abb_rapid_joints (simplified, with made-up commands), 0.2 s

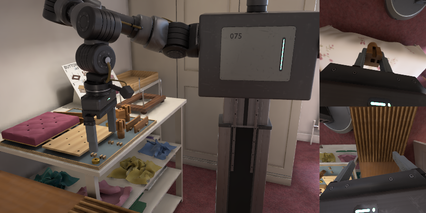R joints 127 57 -126 121 -76 14 -119, 430 -399 253, 0 -1 -100, 100 -1 0, 110. L joints 108 56 -117 118 -75 3 47, 443 380 175, 0 0 -100, -97 24 0, 36. Torso joints 776. Base. Camera 1069 -96 575, -92 -21 -33, -21 98 -3
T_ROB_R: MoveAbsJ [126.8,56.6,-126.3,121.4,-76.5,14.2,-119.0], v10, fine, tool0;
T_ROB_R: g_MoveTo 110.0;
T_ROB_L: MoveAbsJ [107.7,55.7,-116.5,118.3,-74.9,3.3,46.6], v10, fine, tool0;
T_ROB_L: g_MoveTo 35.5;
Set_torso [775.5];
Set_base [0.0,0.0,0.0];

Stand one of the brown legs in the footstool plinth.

T_ROB_R: MoveAbsJ [126.8,56.7,-126.3,121.4,-76.5,14.1,-119.1], v150, fine, tool0;
T_ROB_L: MoveAbsJ [107.8,55.6,-116.5,118.3,-74.9,3.4,46.8], v150, fine, tool0;
T_ROB_L: g_MoveTo 25.6;
Set_base [0.0,0.0,2.2];
